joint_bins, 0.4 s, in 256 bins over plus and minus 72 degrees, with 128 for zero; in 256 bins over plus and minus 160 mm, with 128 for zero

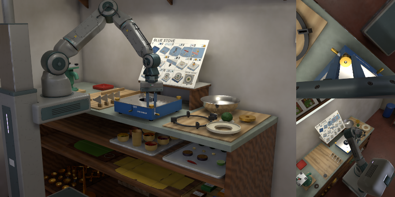R joints 16 46 -44 111 46 43 46, 372 -357 90, 0 1 -100, -73 69 1, 25. Torso joints 517. Base. Camera -854 -1405 508, 73 64 -23, 66 -75 0

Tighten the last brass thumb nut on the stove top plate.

127 129 126 128 129 129 136 1 128 128 128 128
